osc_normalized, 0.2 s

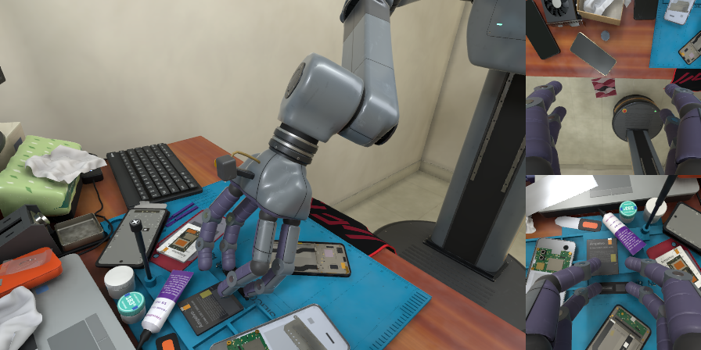R 924 -27 35, 50 -4 -87, -8 -100 0, 35, tips 22 -27 176, 22 27 176, -22 29 176, -22 -29 176. L 691 297 246, 0 0 -100, 0 -100 0, 151, tips 22 88 176, 22 -88 176, -22 -88 176, -22 88 176. Camera 1118 261 382, -57 -66 -49, -77 64 3

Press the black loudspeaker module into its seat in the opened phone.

[-0.006, 0.000, 0.012, 0.000, 0.000, 0.000, 0.54, 0.000, 0.000, 0.000, 0.000, 0.000, 0.000, 0.000, 0.000, 0.000, 0.000, 0.006, -0.001, 0.000, 0.000, 0.000, 0.000, 0.000, 0.000, -1.00, 0.000, 0.000, 0.000, 0.000, 0.000, 0.000, 0.000, 0.000, 0.000, 0.000, 0.000, 0.000]
